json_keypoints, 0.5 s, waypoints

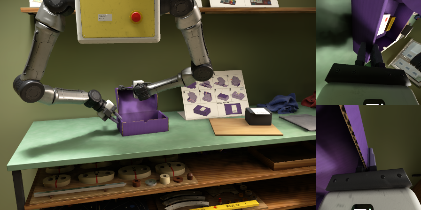R 483 -25 209, 96 27 -4, 4 1 100, 3. L 297 62 78, 19 -70 -69, 18 -67 72, 16. Base. Camera -1208 -107 534, 97 -3 -25, -3 -100 -1
{"right": {"points": [367.7, -57.8, 214.1, 482.7, -25.4, 198.2, 483.5, -25.2, 220.6]}, "left": {"points": [274.5, 145.6, 160.9, 300.5, 50.0, 90.8, 293.9, 74.3, 64.6]}, "base": [0.0, 0.0, 0.000]}

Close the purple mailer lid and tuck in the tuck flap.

{"right": {"points": [366.6, -57.5, 210.9, 481.2, -26.5, 175.1, 483.4, -25.5, 237.6]}, "left": {"points": [274.1, 144.8, 156.4, 299.3, 51.2, 83.6, 293.0, 74.3, 59.6]}}
